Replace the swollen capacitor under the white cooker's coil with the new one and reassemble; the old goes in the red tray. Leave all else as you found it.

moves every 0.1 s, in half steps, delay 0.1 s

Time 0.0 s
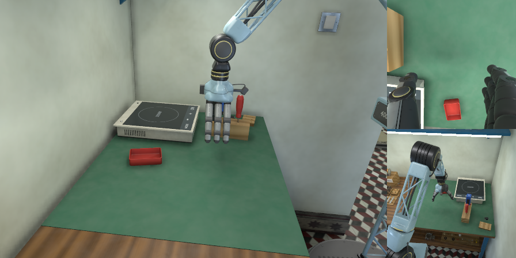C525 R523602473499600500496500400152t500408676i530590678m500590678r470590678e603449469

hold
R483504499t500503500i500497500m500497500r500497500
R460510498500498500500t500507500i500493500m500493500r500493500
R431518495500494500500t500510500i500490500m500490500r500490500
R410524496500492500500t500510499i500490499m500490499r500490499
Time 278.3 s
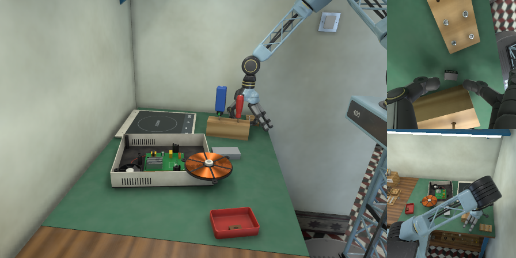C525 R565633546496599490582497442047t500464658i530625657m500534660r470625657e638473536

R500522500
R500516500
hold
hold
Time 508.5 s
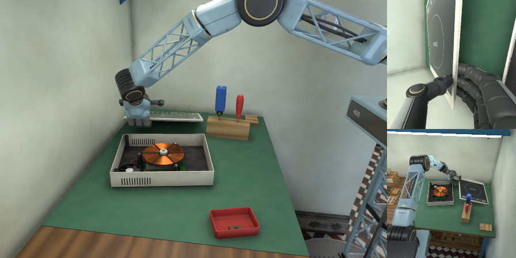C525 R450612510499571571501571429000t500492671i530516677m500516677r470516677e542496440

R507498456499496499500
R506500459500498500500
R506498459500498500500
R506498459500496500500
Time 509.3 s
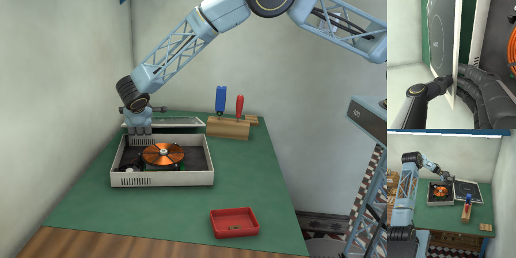C525 R452613495495570571505571430000t500492671i530516677m500516677r470516677e544491429

R504498478
R502496482500500500500
R502498487
R502498490
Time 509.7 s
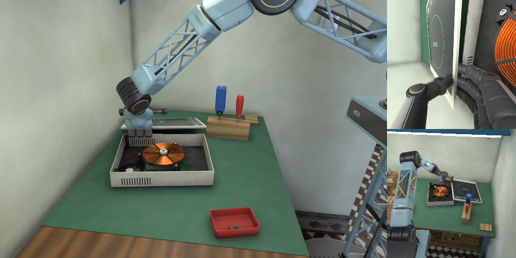C525 R452613491493570571506571430000t500492671i530516677m500516677r470516677e544489427

R502498496
hold
hold
hold
R507494478497504494500
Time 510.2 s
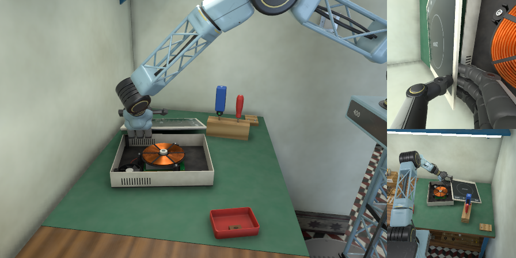C525 R452613490494570571505571430000t500493671i530516677m500516677r470516677e544489427

R511488455496506487500
R509484435495506488500t500514492i500488495
R509484427495506491500
R510486424e505492482
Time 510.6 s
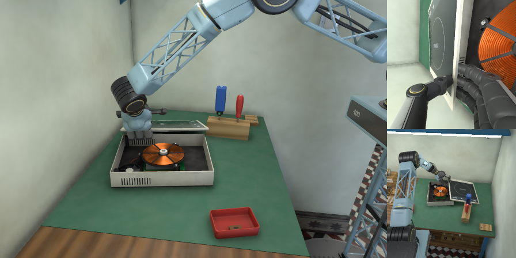C525 R455611478501573569508569428000t500492671i530517678m500516677r470515676e545488424

R509486427497504494500i500486494r500491497e505494479
R508488431499504496500e504498472
R505488431501504499500
R505494431504504499500
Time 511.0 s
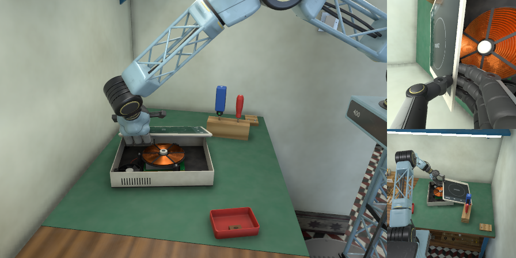C525 R456609465503573569508568427000t500492671i530517679m500516677r470514676e546487417

R503500435507504499500t500515492r500494498
R504504448510502499500
R504504459510502499500
R503502476
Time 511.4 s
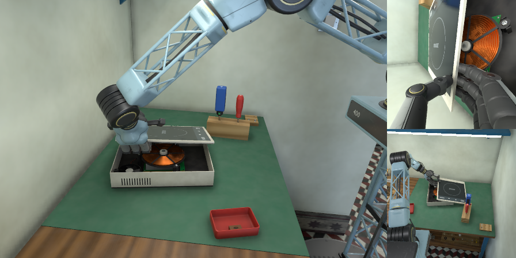C525 R457608452503568574506573432000t500492671i530517679m500516677r470514676e546490408

hold
hold
hold
R501504472504500499500i500484493r500494499
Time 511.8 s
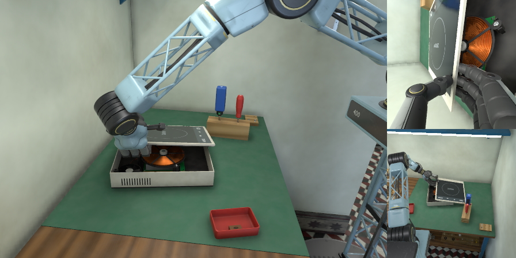C525 R457609451503567574506574433000t500492671i530517679m500516677r470514676e546491407

R504508442510500499500
R505512422513500499500
R505512422513500499500
R505512431511500501500
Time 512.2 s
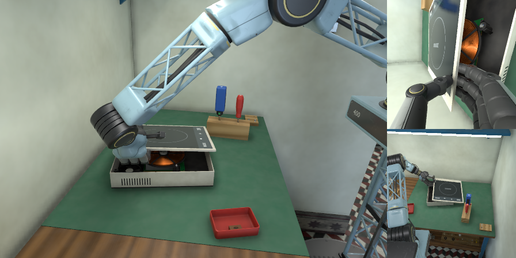C525 R458611439502562579506579439000t500492671i530517679m500516677r470514677e547497396

R505512437508500500500
R504510448507500499500
R504506459506500500500
R503502479503500500500
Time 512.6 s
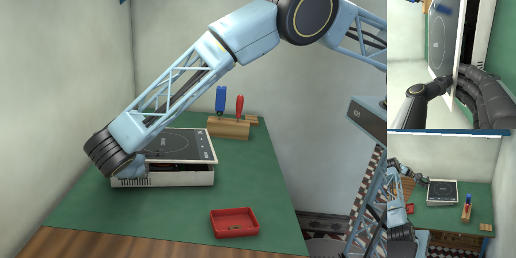C525 R459613426501556583505583444000t500492671i530517679m500516677r470514677e547503388

hold
R500498500
hold
hold
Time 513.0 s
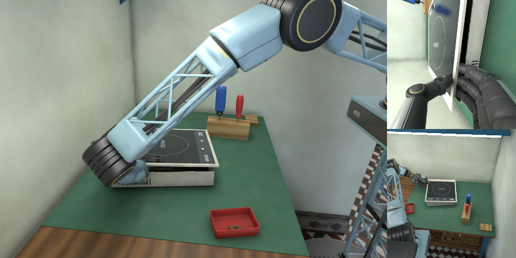C525 R459613425500555583505583445000t500492671i530517678m500516677r470514677e548503387

R500498494500500500500
R499500487498498504500
R500500482498498504500
R498498480498498504500
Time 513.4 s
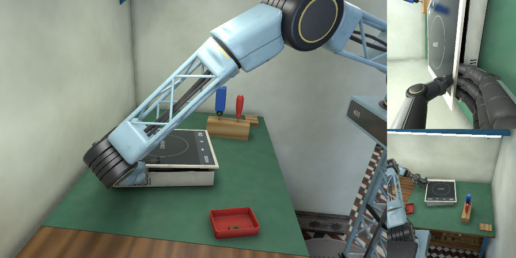C525 R459614423498556583504583444000t500492671i530517678m500516677r470515677e548503386

R498500483
R501502483499500501500
R502506485494500500500
R501508486492500500500
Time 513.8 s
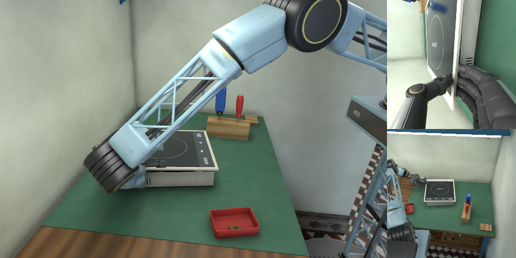C525 R458615421497557582503582443001t500492671i530516678m500516677r470515678e549503385

R501508489490500498500
R502508490490500498500
R502510493487500498500
R502510496487500498500r500491496
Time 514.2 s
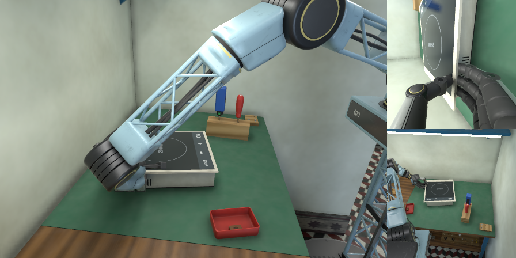C525 R458617420496562578503579438001t500492671i530516678m500516678r470516678e548501387

R497508497487500498500
R496506498487502498500
R496504498489502499500
R493502498489500499500
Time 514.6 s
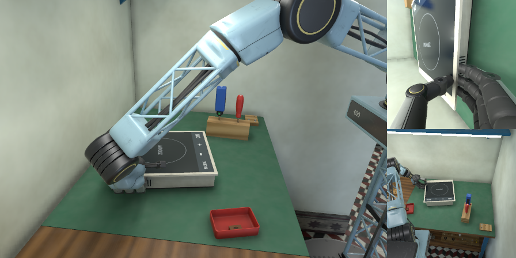C525 R458619419497567574503574433001t500493670i530517679m500517678r470517678e548500390

R492502497
R493500498493500498500i500484492m500486494r500488495
Rt500513494
R497500500
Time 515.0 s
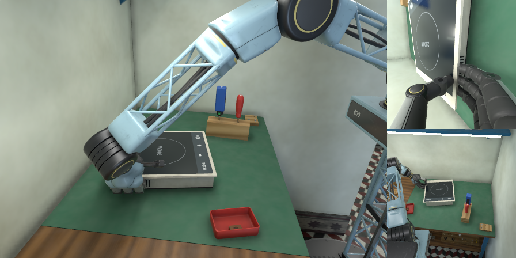C525 R457620419497569572503572431002t500493670i530518679m500518678r470518678e547500391

hold
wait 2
Rt500509496i500487495m500489496r500491497
Rt500503499i500495498m500496499r500497499
Rt500499500i500501500m500501500r500501500
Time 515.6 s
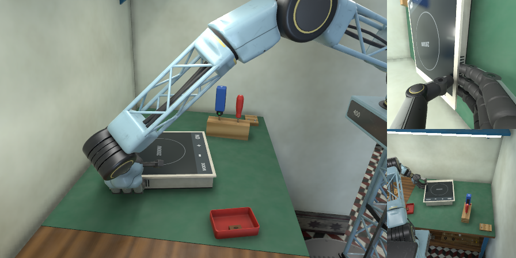C525 R457620419497569572503572431002t500493670i530518679m500518679r470518679e547500391

hold
Rt500499500m500500499r500500499
Rt500498500i500500499m500500499r500500499
Rt500496501i500502499m500502499r500502499
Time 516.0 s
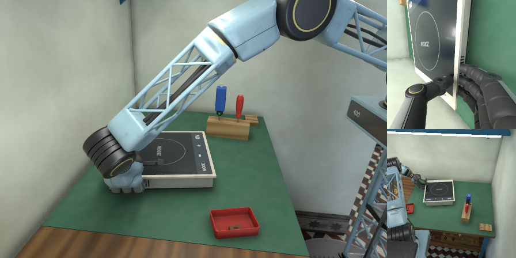C525 R457620419497570571504571430005t500492670i530520679m500521679r470520679e547499392

Rt500487503i500506499m500506499r500506499
Rt500482505m500506499r500506499
Rt500484505m500504500r500504500
Rt500491503i500501500m500500501r500501500
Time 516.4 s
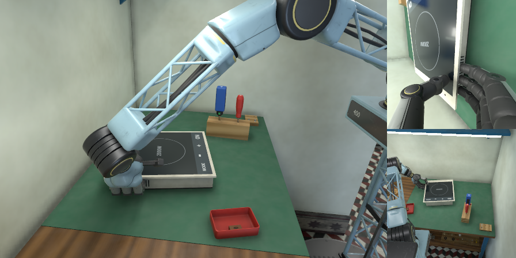C525 R457620419497570571504571430025t500478674i530526678m500526678r470526678e547499392

Rt500496502i500499500r500499500
Rm500498500
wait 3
R500498497t500498500i500502500m500502500r500501500
R502492482
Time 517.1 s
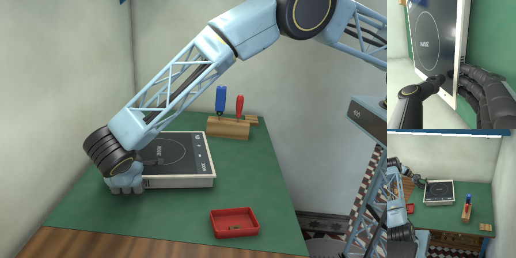C525 R457619419497570571504571430029t500473676i530526678m500525678r470525678e547499392

R503484465497500500500t500498500
R504464469494500500500r500501500
R502444485493500501500
R501432499490500501500
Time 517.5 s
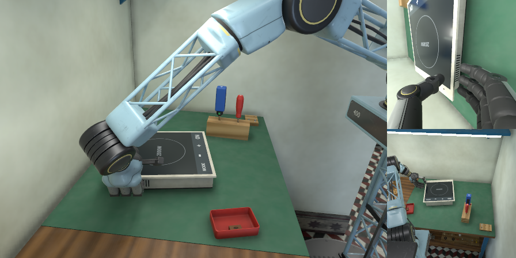C525 R457612413497573568504569427032t500472676i530527678m500526678r470526678e549493392

R500430503489500499500
R500442503490502498500
R500460503493502498500
R500482503
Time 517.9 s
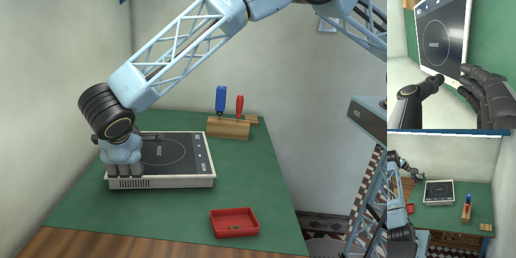C525 R457600414497578563504563422032t500472676i530527678m500526678r470526678e552483397

R500494500
R500500500500500500500
hold
Rt500499500r500501500
Rt500491504i500513503m500509503r500513503
Rt500470507i500546504m500530506r500545504
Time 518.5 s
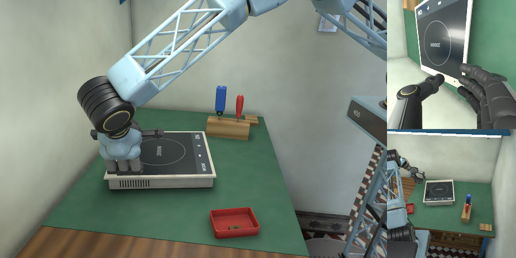C525 R457599414498578563504563422035t500470677i530529679m500528679r470529679e553483397

Rt500449504i500578491m500548503r500577491
Rt500446497i500580477m500548498r500580477
Rt500462494m500537494r500554476
Rt500479494r500524486
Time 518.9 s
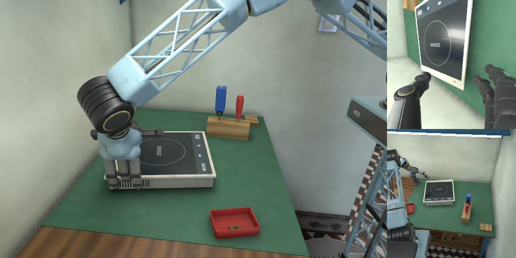C525 R457599414498578563504563422141t500417680i530615665m500581681r470614665e553483397

Rt500489496i500510492r500511492
hold
R503498503t500499499m500499500r500502498
R516492523497508500500t500505499m500495499e503482524
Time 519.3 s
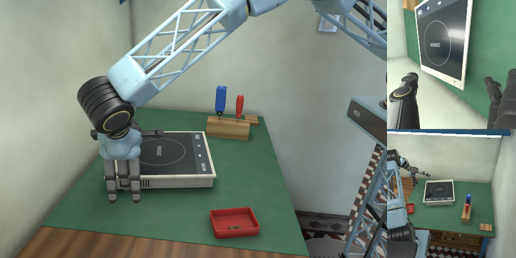C525 R457599414498578563504563422152t500407676i530625657m500590678r470625657e553482397

R531484550493518501500t500508500m500492500
R546476577490528501500t500510499m500491499
R556470592490532501500t500510499m500490499
R563468600487536501500t500509500m500490500
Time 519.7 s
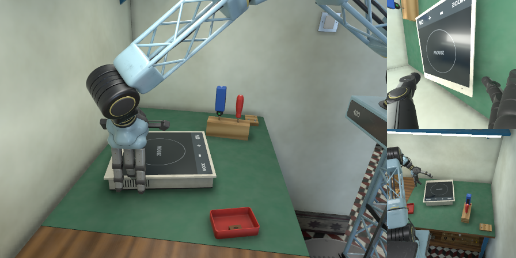C525 R465596426506581559491559420139t500417676i530625657m500580678r470622660e555473408

R566466603487538501500t500507500m500490500
R565466603489538502500t500506500m500489500
R564468601489536502500t500506499m500489500
R564468601489536502500t500507499m500489500
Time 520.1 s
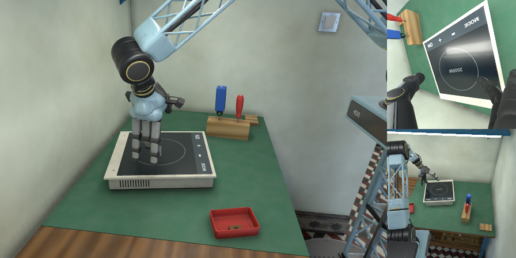C525 R479589447518586548468551420117t500426676i530625657m500567678r470622660e562460423

R565468603488538505500t500508499m500489500
R565468603490538507500t500508500m500488500
R564468601491536505500t500508500m500488500
R566470600491536505500t500509500m500488495
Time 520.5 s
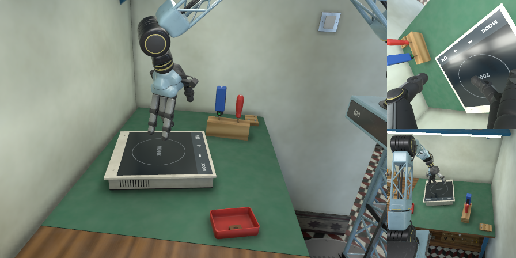C525 R494582469526590534445543429096t500434676i530625657m500553678r470622660e570450437

R566470600490536507500t500509500m500488490
R567468601491536508500t500510500m500489486
R565468603492536510500t500509500m500490487
R566468600494536508500t500509499m500491492
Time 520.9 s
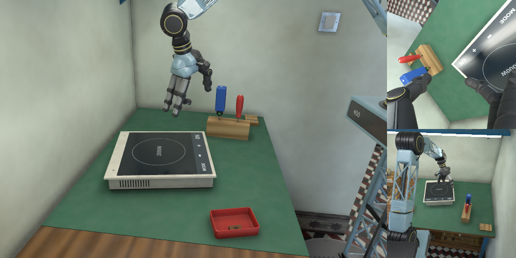C525 R508575491527594521425535444070t500444676i530625657m500537666r470622660e581443449

R566468600494536508500t500510493m500490496
R566470600494536508500t500511489m500491499
R566470600495536510500t500511485m500490500
R568470600497538511500t500511488m500495500
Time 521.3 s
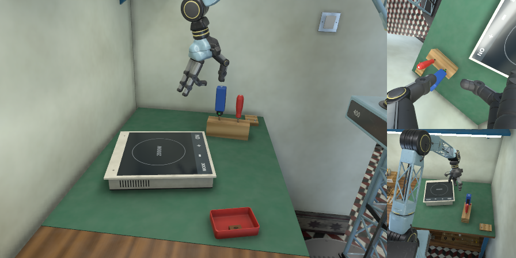C525 R523569513525596509410527465045t500458668i530625657m500526660r470622660e591437460

R568474600497538511500t500510492m500495500
R571490597498538513500t500508497m500496500
R574508594499540514500t500506499
R575534583501542513500t500505501
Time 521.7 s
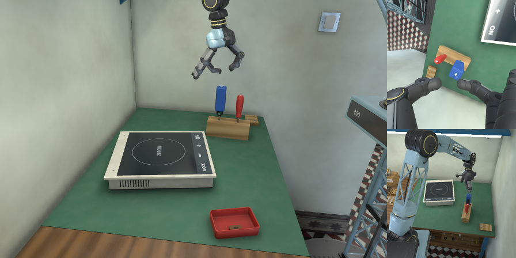C525 R538565534517599501402517493027t500469657i530625657m500520660r470622660e600435469

R573560572501544513500t500506501
R566582556501542513500t500505500
R564592547504538513500t500505500
R560598540505536512500t500505500
